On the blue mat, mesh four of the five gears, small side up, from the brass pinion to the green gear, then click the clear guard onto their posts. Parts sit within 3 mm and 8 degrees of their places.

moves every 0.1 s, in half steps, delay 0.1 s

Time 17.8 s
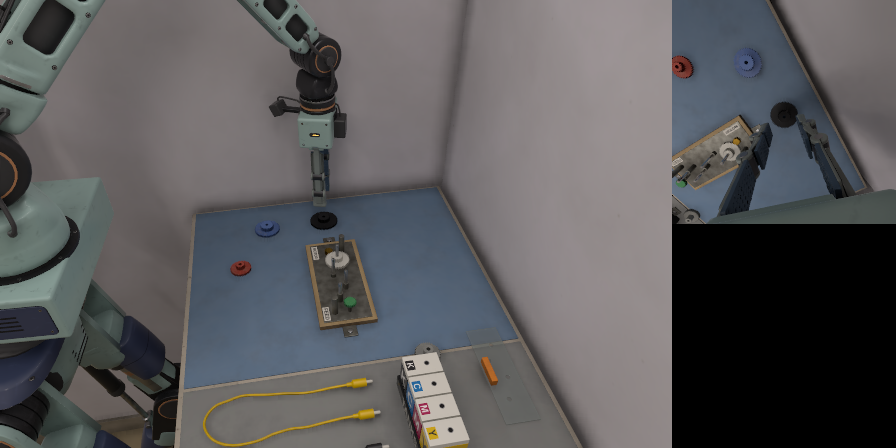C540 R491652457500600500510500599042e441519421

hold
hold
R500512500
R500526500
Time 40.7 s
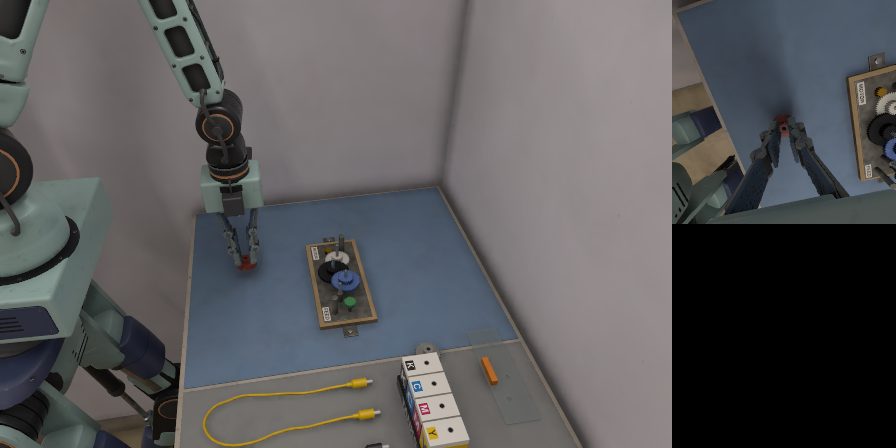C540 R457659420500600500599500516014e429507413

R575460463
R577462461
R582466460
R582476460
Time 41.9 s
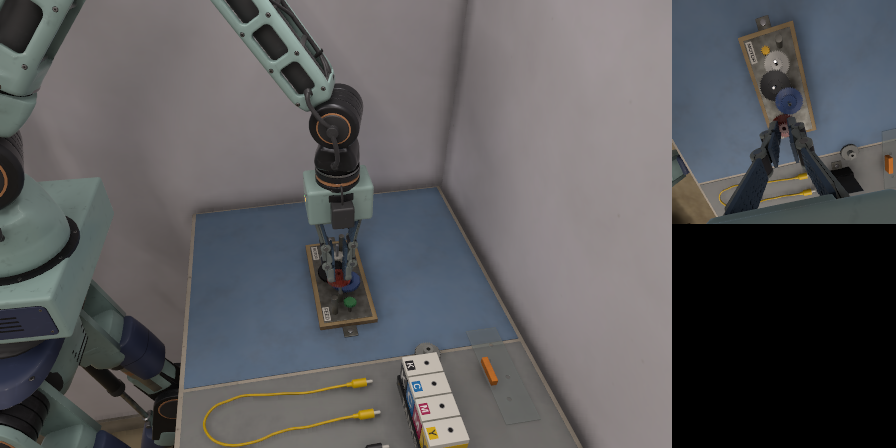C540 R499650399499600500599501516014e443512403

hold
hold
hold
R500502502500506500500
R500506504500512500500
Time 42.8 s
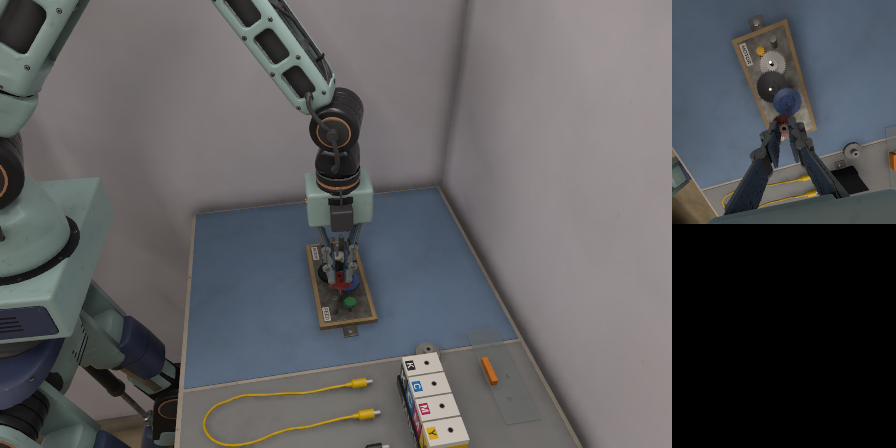C540 R500652399500600500599500511014e445514404

R500510500
R500512500
R500512500
R500510500
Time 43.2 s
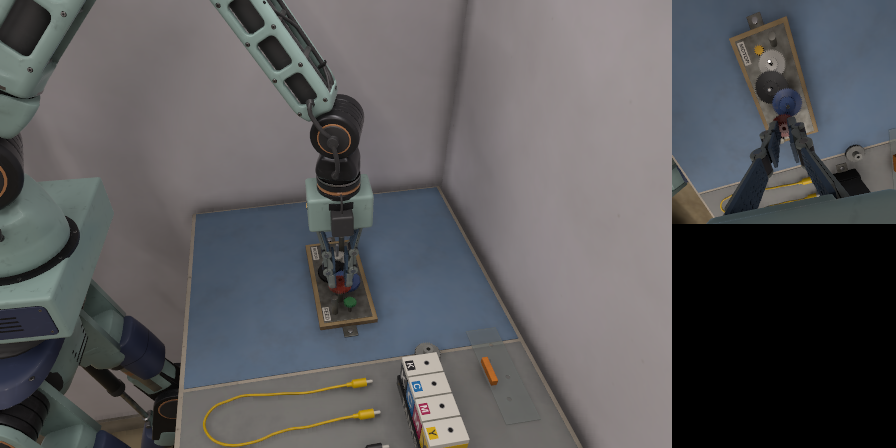C540 R500654399500600500599500511014e446515404

R500510500
R500510502
R500510502
R500510500
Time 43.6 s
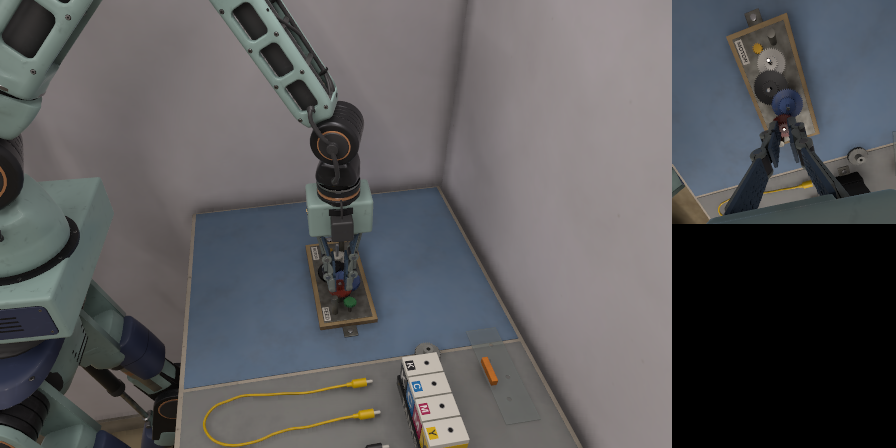C540 R500657399500600500599500511014e448516404

R500510500
R500506500
R500502500
hold
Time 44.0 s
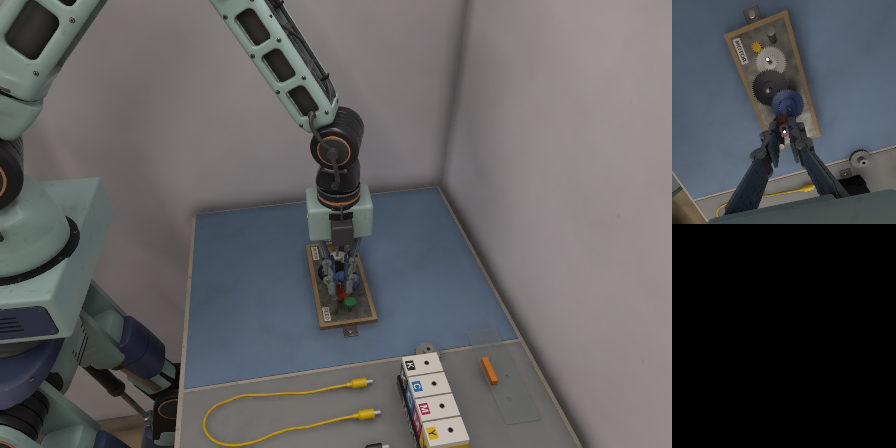C540 R500658399500600500599500511014e448517404

hold
R500502500500500500516
hold
hold
hold
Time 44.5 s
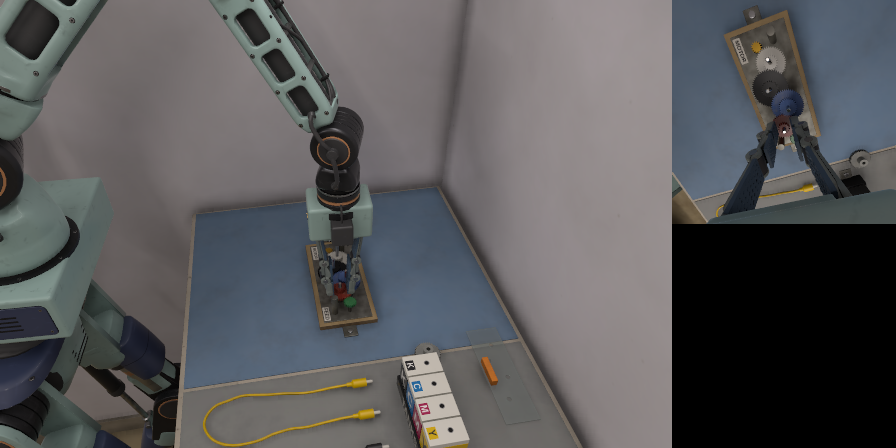C540 R500658399500600500599500511029e448517404

hold
hold
R500496500
R500488500
R502472498
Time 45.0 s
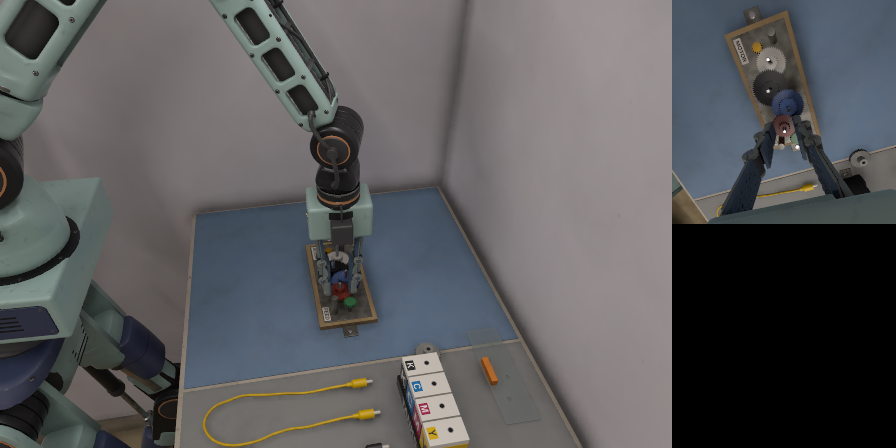C540 R500657399500600500599500511030e448516404

R504456497
R517450490
R537450476
R555460465500498500500
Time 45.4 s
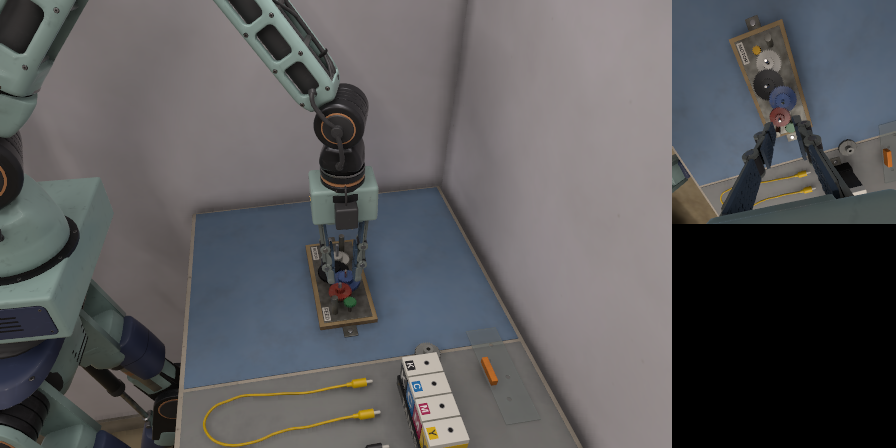C540 R504647397500600500599500511030e444513402

R570474454
R579486447500498500500
R581494446500498500500
R583498446500496500500
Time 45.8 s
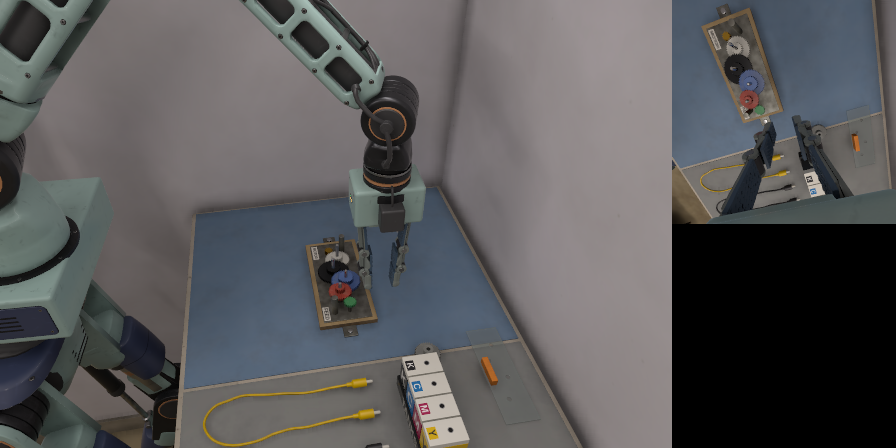C540 R520643386499600500599501512030e452519397

R581500448
R581502448498498498500
R581502448
R577506451500498498500
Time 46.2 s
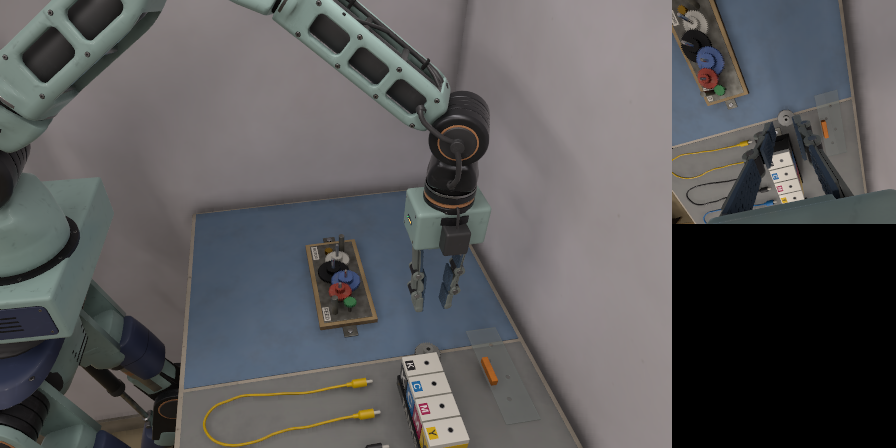C540 R538643374499600500599501514030e464531391

R570516456500496498500
R561526461
R550534470500498498500
R537532476500498498500
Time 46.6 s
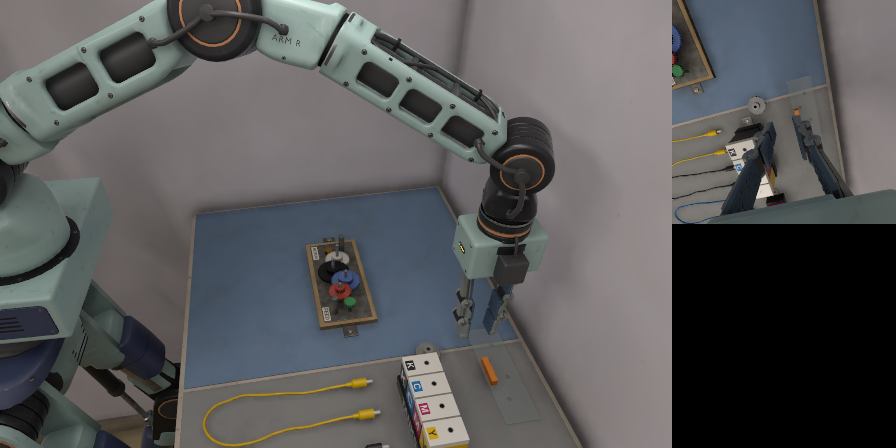C540 R552648365499600500599501516030e473546383

R524524485
R513512492
R506504497
hold
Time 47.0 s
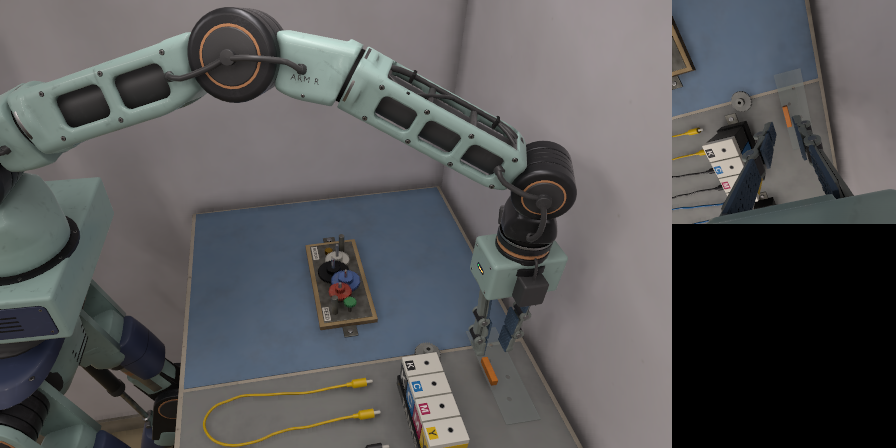C540 R555652363499600500599500517030e475552381

hold
hold
R502512500
R504526499500502500500
R506542497500504500500
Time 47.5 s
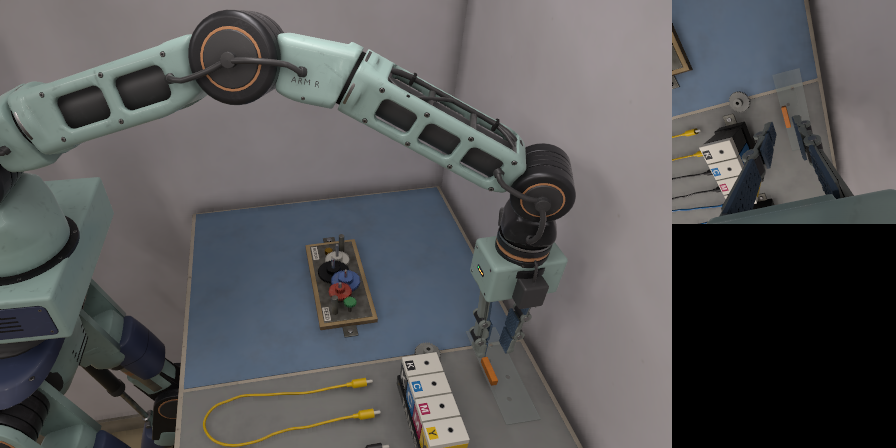C540 R556654363500600500599500516030e476554381

R506548497
R502546498500502500500
R502536500
R502524500
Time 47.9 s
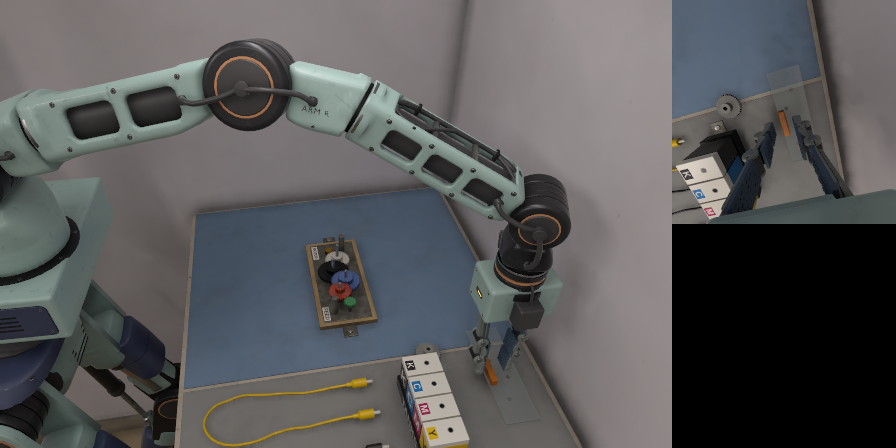C540 R557664363500600500599500515030e478560380

R500514500
R500506500
hold
hold
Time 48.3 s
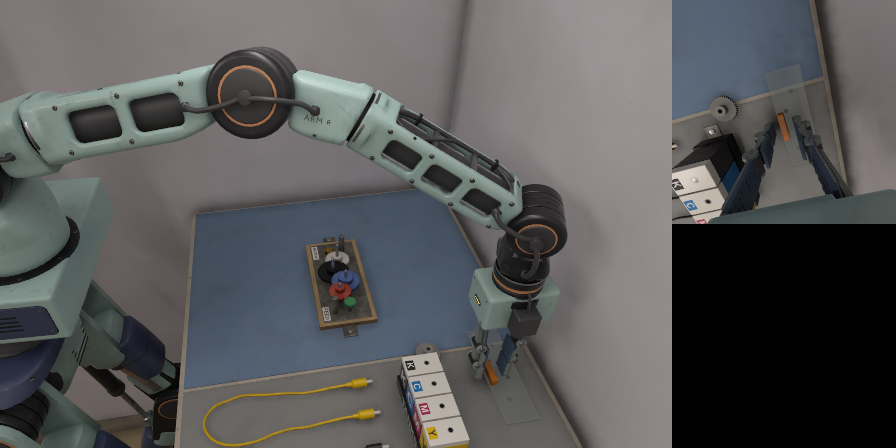C540 R557666363500600500599500515030e478561380

R500500500500500498470
hold
R500500500500500500500
hold
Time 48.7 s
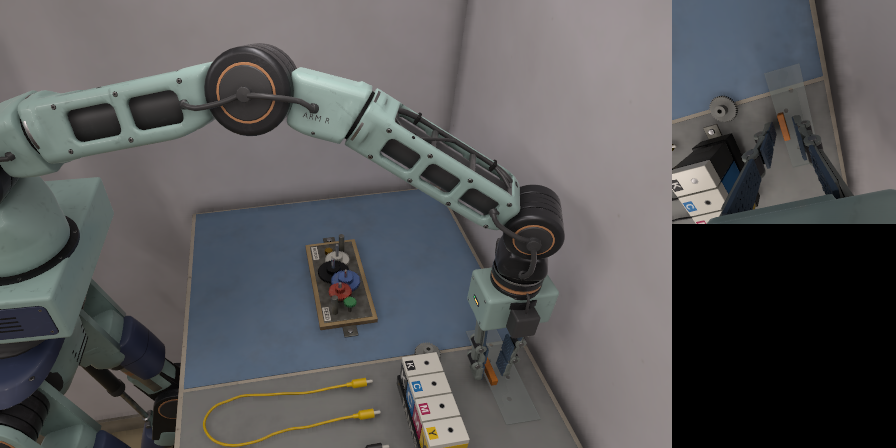C540 R557666363501600500599499515030e478561380

hold
hold
hold
hold
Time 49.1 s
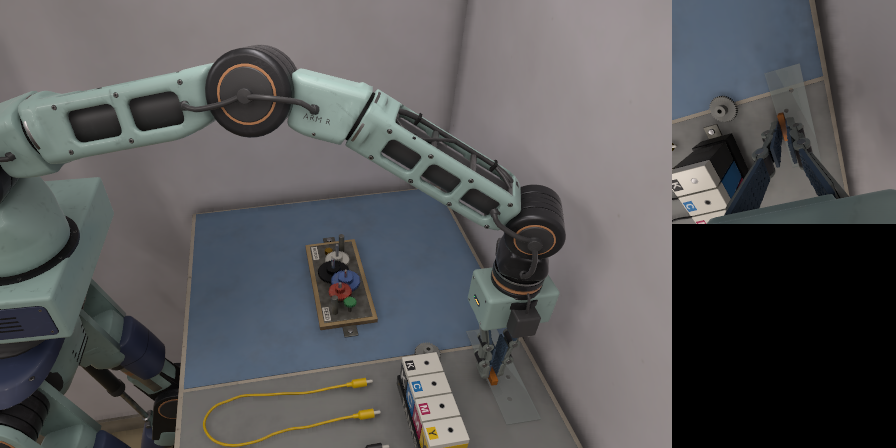C540 R557666363500600500599500514009e478561380

hold
hold
hold
hold
R500490500
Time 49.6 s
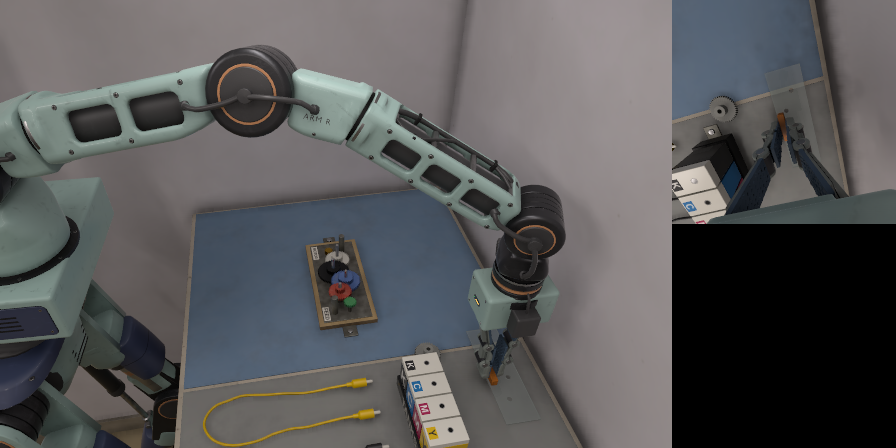C540 R557666363500600500599500515008e478561380

R500480500
R500466500
R500458502500498500500
R498454504500490500500
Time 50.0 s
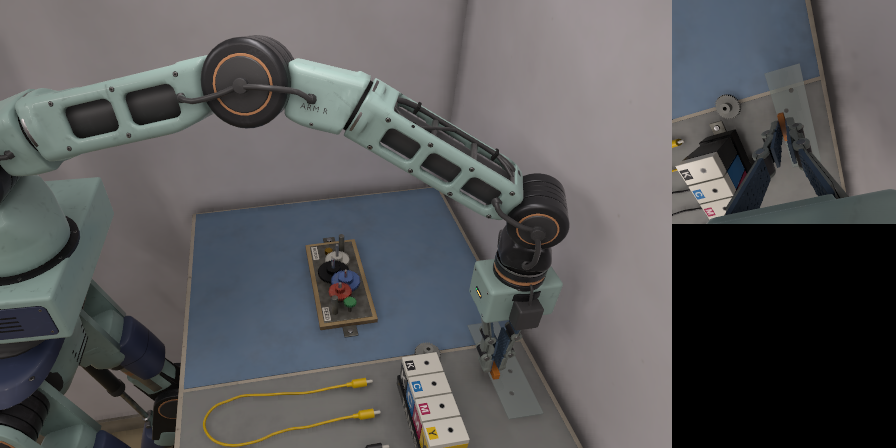C540 R557659363501600500599499515008e477557380

R493456505500482502500
R491462509500474502500
R489466511500468500500
R487468510500464500500
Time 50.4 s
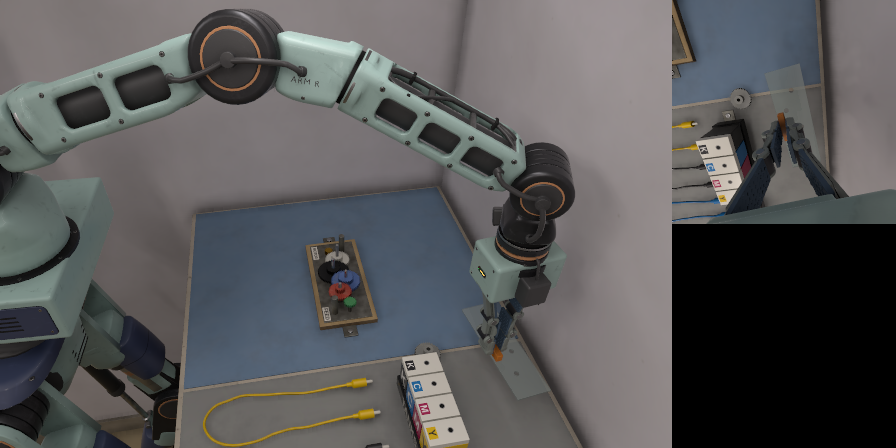C540 R555651364500600500595500530008e475552381

R489468511500462500500
R488472513500462500500
R484476514500462502500
R479484520500464502500
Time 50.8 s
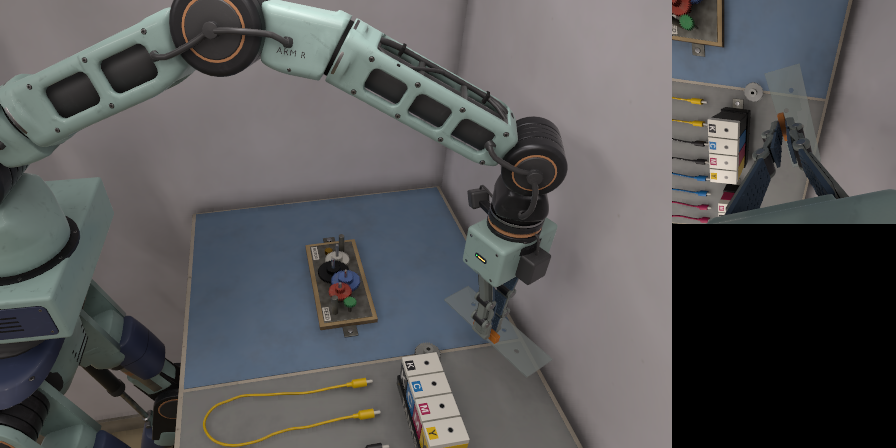C540 R553645367500600500583500556008e472544381

R477492523500464500500
R475498523500462500500
R475498523500462500500
R475500523500464500500
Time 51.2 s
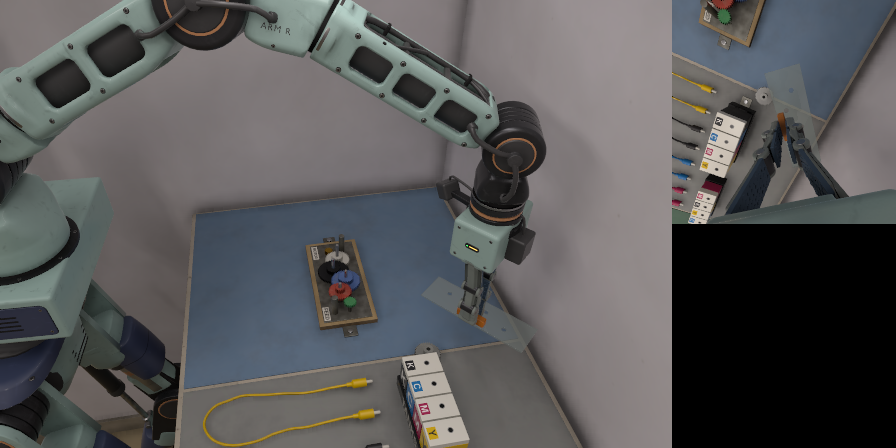C540 R547643372500600500563500578008e469537383

R473500525500464500500
R473500525500462500500
R473500525500462502500
R475500525500462502500
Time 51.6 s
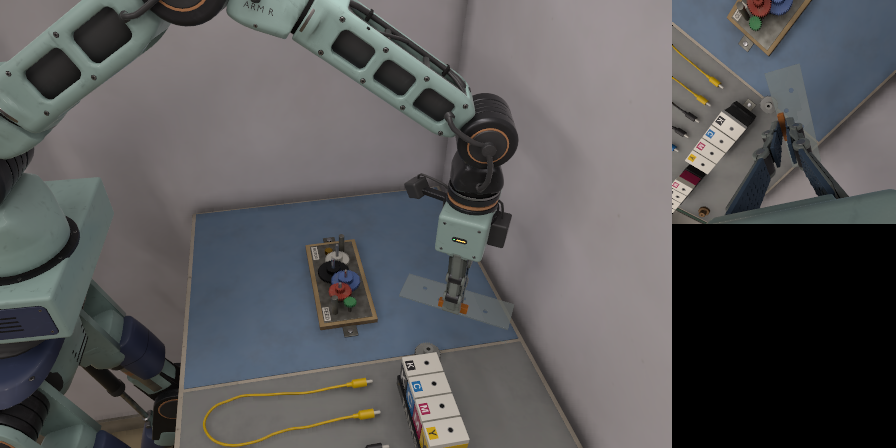C540 R541643378500600500535500593008e464530384

R475500525500462500500
R475498525500464500500
R473498525500462500500
R473500525500464502500
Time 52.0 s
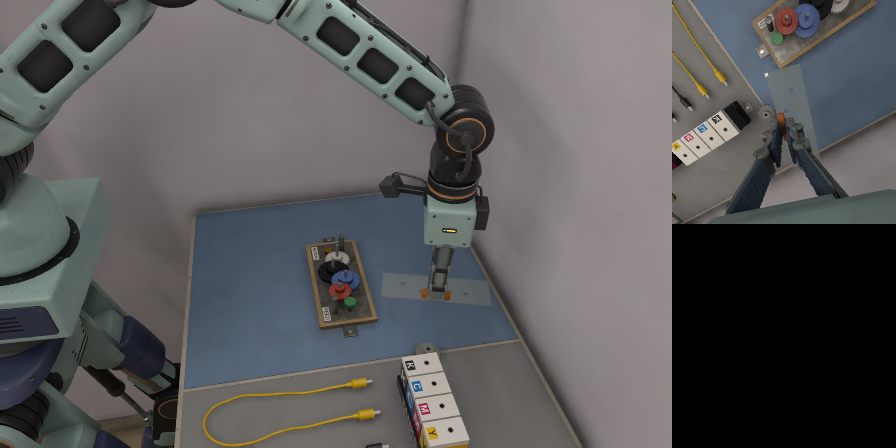C540 R535643383500600500507500600008e461526385

R473500525500464502500
R475500525500462500500
R475500525502462500500
R475500523502464500500
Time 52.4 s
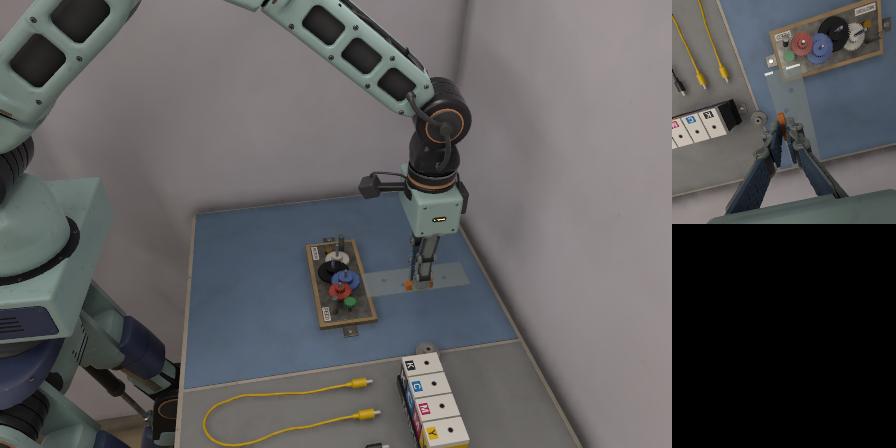C540 R530643388500600500482500598008e458523385

R475500523500462500500
R473498525500462500500
R473500525500464502500
R475500525500464502500
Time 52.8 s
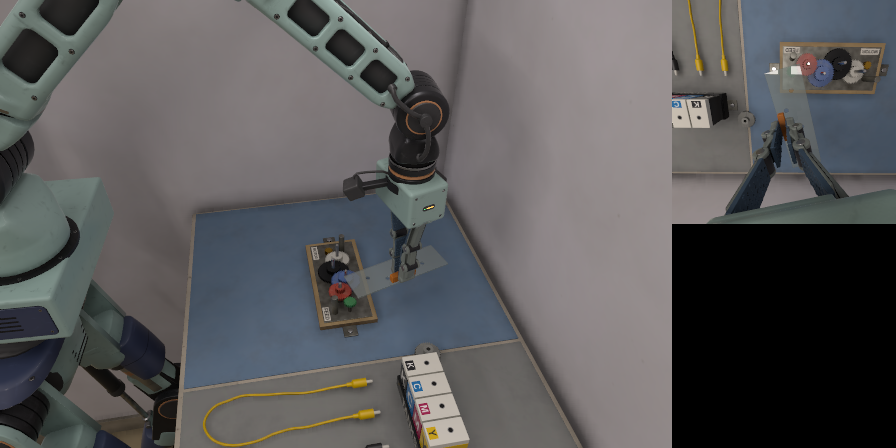C540 R523643394500600500452500587008e455519385

R475500523500462500500
R473500525500462500500
R473500525500464500500
R474500527500462500500
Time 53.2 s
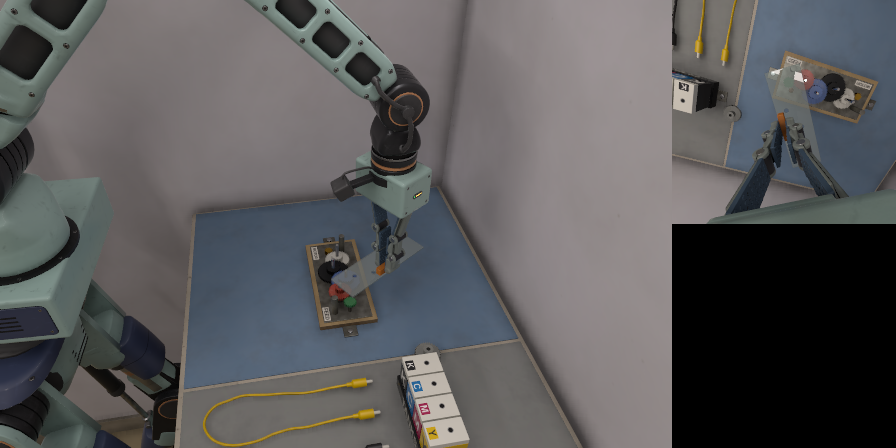C540 R518643400500600500429500570008e452516385

R475500523500462500500
R475500523500462500500
R475502523500462502500
R477506521500464502500
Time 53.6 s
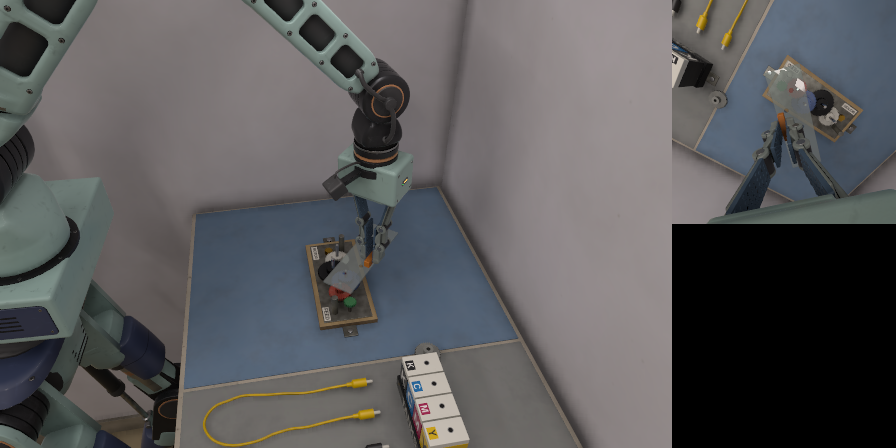C540 R512643405500600500411500546008e450514385

R480510518500464500500
R484510516502462500500
R484512516502464500500
R484514514500464500500
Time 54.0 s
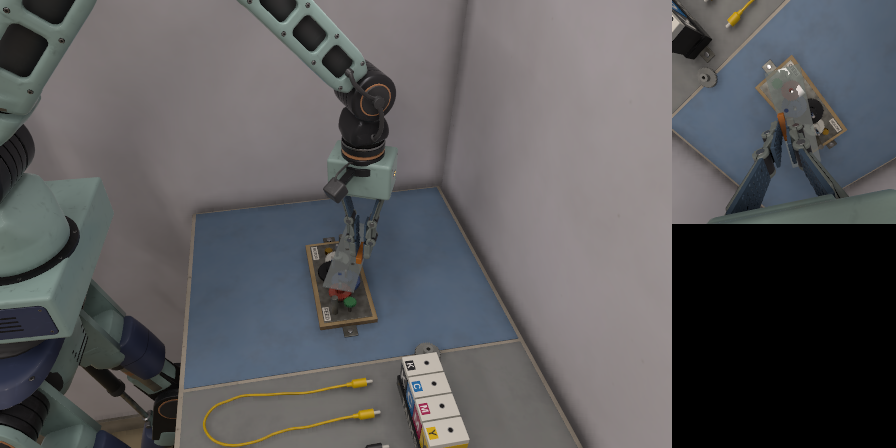C540 R509645408500600500403500523008e450514384

R484514514500462500500
R484512514500464500500
R486512512500468500500
R489510511500474500500
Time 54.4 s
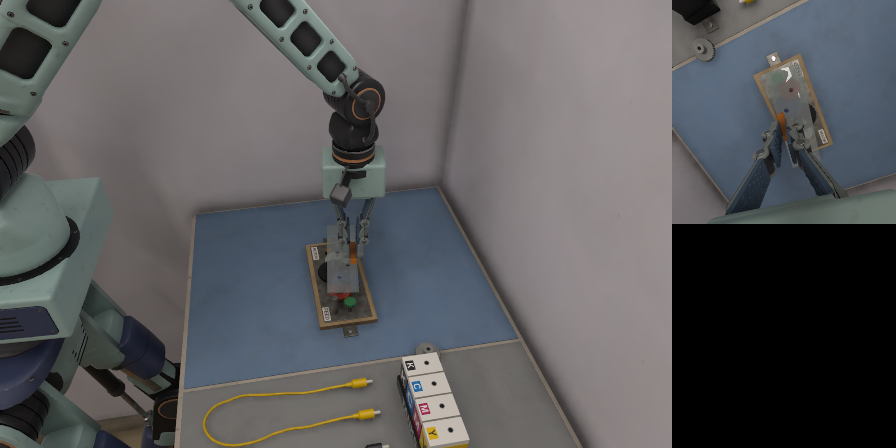C540 R505649412500600500400500492008e451515383

R493506507500482500500
hold
hold
hold
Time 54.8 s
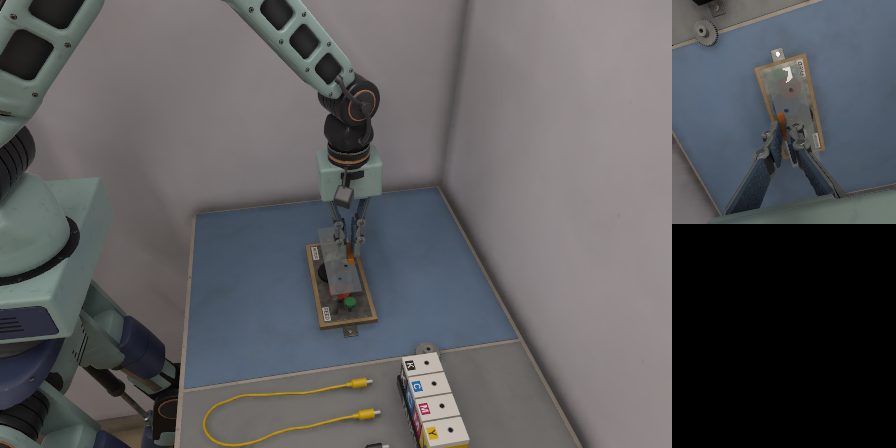C540 R504650413500600500401500484008e451515383

R500502500
R500504500
R500506498
R500508498
R500508500
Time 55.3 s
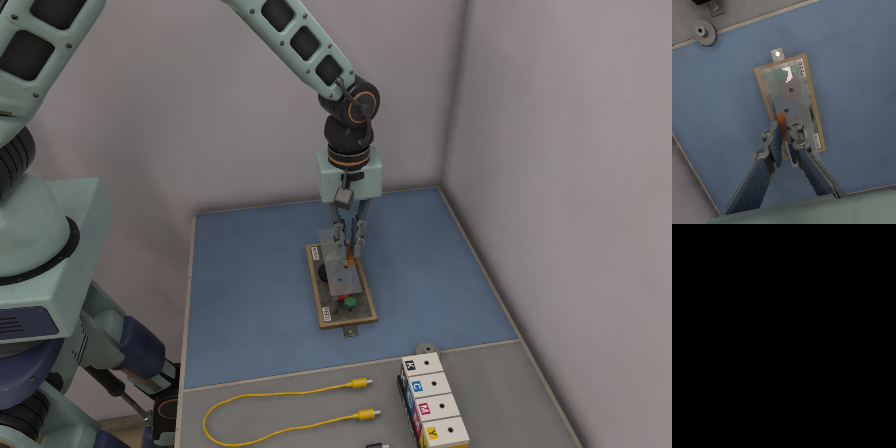C540 R504651412500600500401500484008e452516383

R500508500
R500508500
R500508500
R500506502
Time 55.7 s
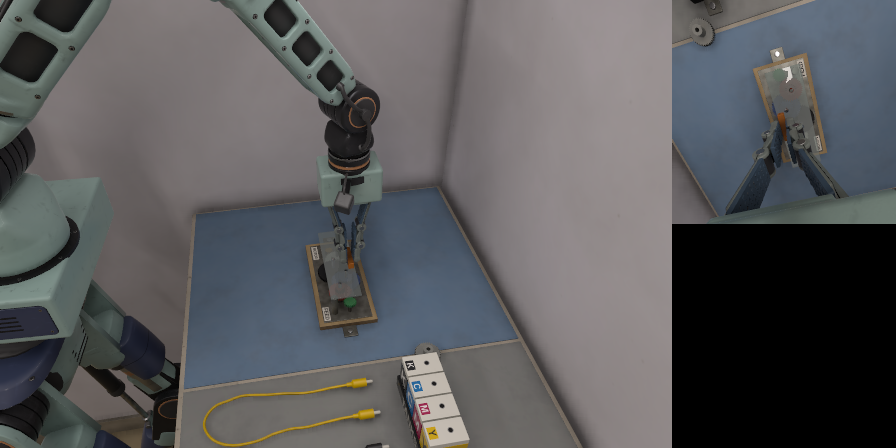C540 R504652412500600500401500484008e453517384

R500506502
R500506500
R500506500
R500500500
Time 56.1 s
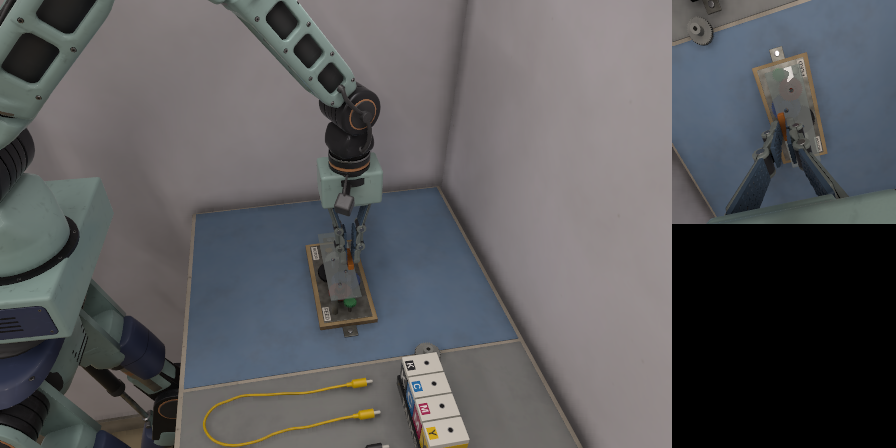C540 R504653412500600500401500484008e453517384

hold
hold
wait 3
R500508500
R500514500
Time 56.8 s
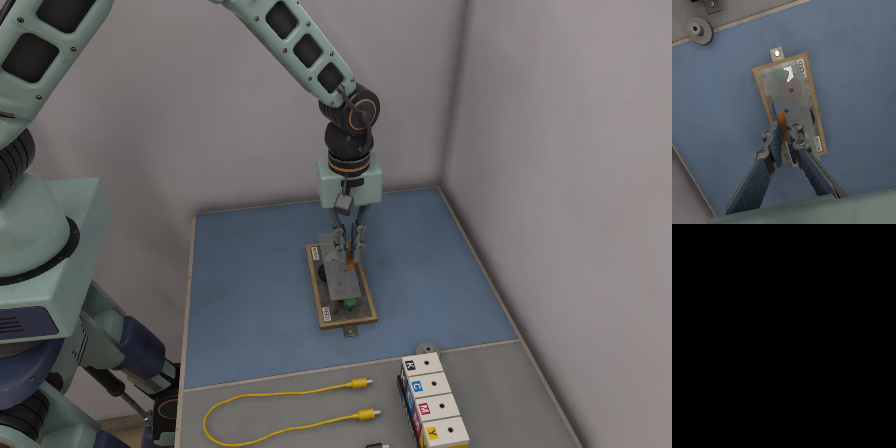C540 R504653412500600500401500484008e453517384

R500520500
R500526500
R500528500
R500530500
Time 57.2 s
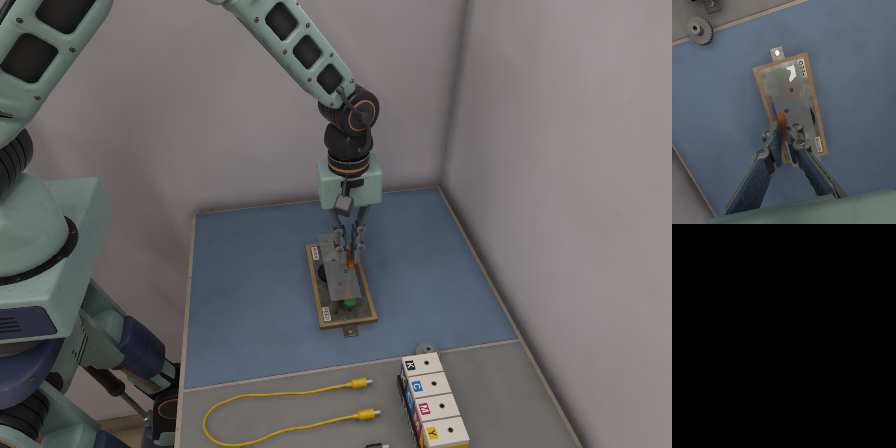C540 R504653412500600500401500484008e454518384

R500532500
hold
R500524500
R500516500
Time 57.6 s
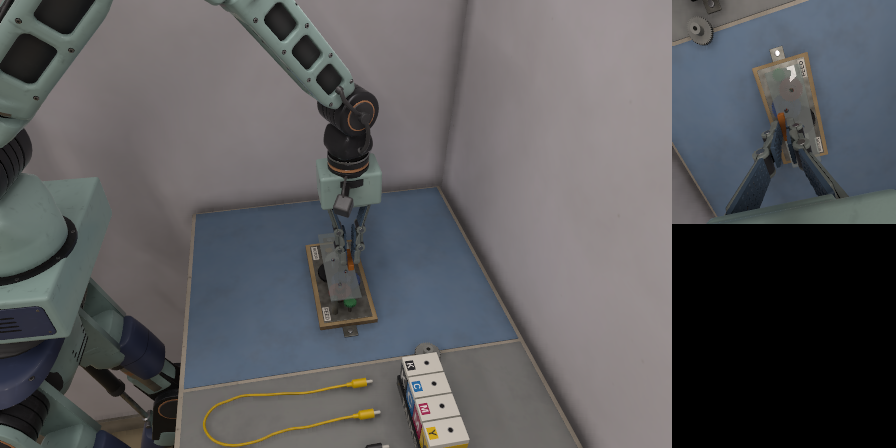C540 R504653412500600500401500484008e454518384

R500508500
R500500500
R500498500
hold
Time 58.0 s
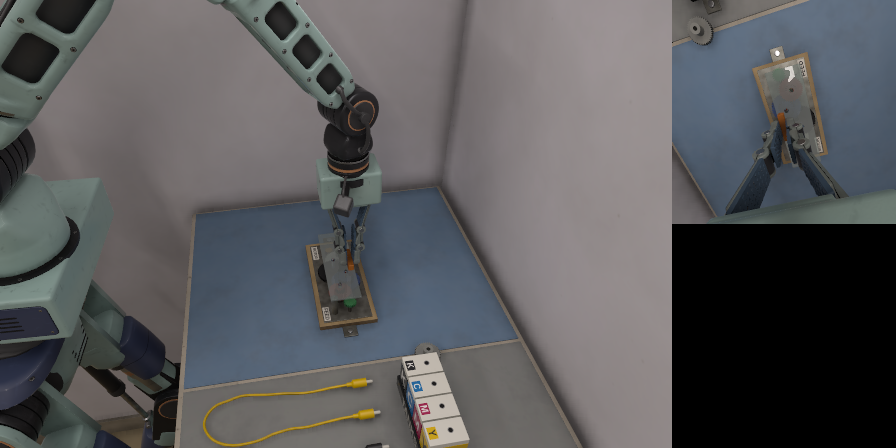C540 R504653412500600500401500484008e453517384

hold
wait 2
R500498500500500500515
hold
R500492500
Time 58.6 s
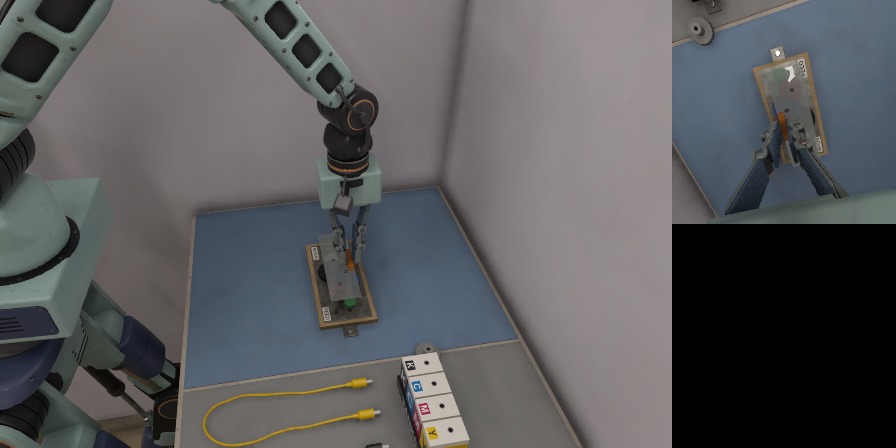C540 R504653412501600500401501484016e453517384

R500480500
R498462500
R496446500500500500536
R488432499
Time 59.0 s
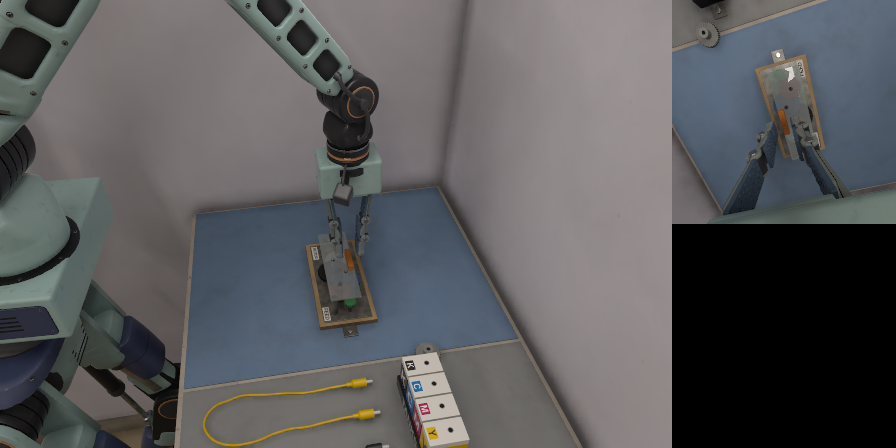C540 R504645412501600500401501484029e448513383

R480426498
R474422497500500502500
R472424497
R476442495
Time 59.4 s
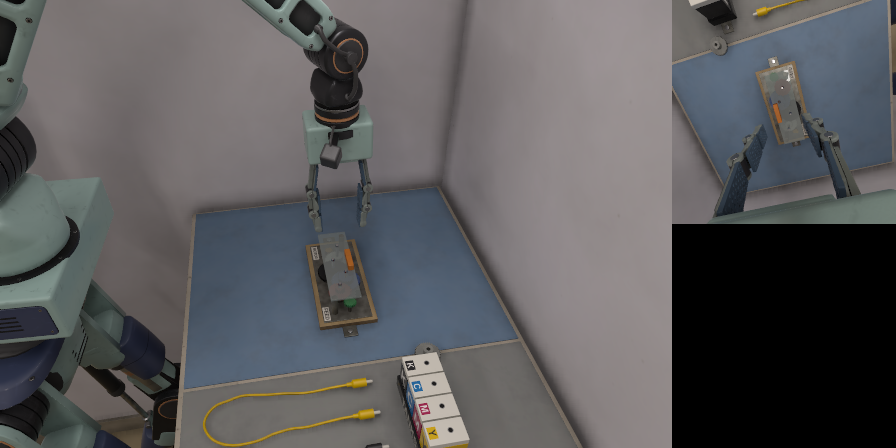C540 R499630412501600500401501484060e440506381

R484464498
R494484499
hold
hold
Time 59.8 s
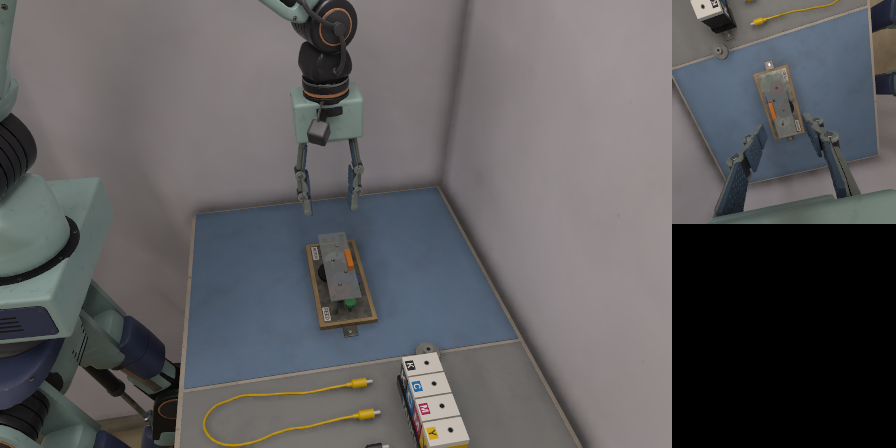C540 R496623411500600500401500484060e432501380

hold
R500500500
hold
hold
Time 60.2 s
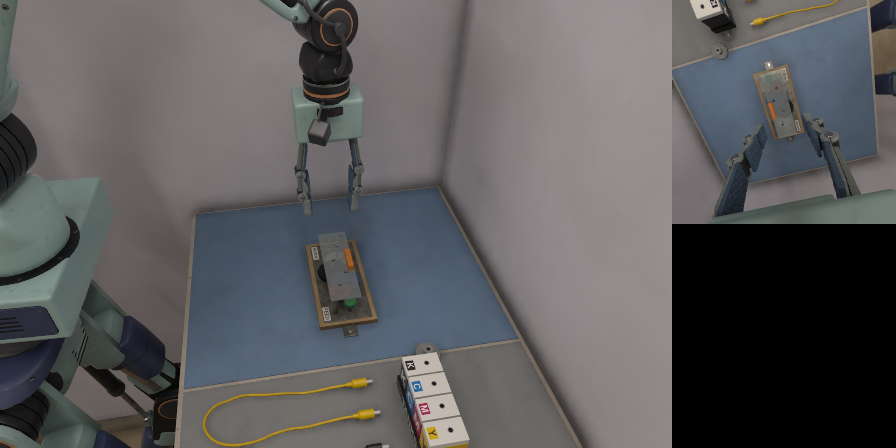C540 R496623411500600500401500484060e432501380

hold
hold
hold
hold
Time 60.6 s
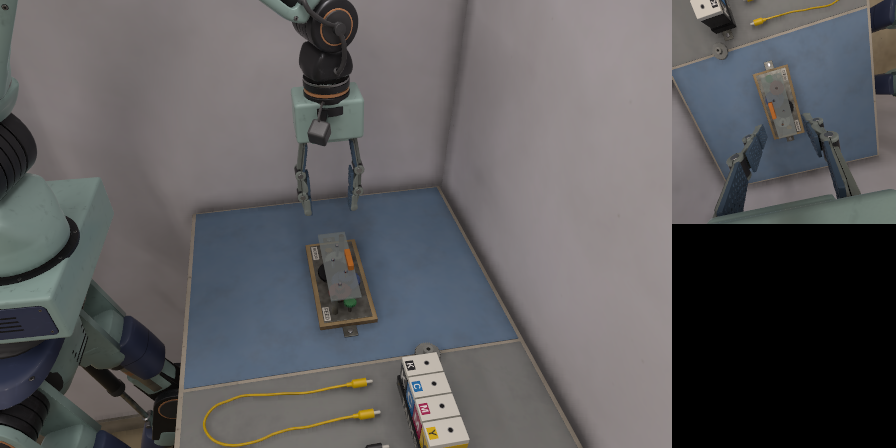C540 R496623411500600500401500484060e432501380

done
